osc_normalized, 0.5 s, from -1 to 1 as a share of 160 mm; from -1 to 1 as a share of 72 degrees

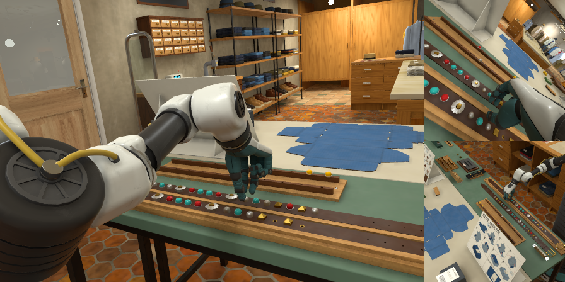R 435 -418 60, 1 0 -100, 100 5 1, 18, tips 15 30 125, 24 63 126, 7 64 125, -10 40 64, -22 39 59. Base. Camera -109 -705 343, 81 53 -27, 52 -85 -10

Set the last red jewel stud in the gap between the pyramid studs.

[0.540, 0.368, 0.008, 0.000, -0.013, -0.013, 0.58, 0.000, 0.000, 0.000, 0.000, 0.000, 0.000, 0.000, 0.000, 0.000, 0.000, 0.000, 0.008, 0.000, 0.000, 0.000, 0.000, 0.000, 0.000]
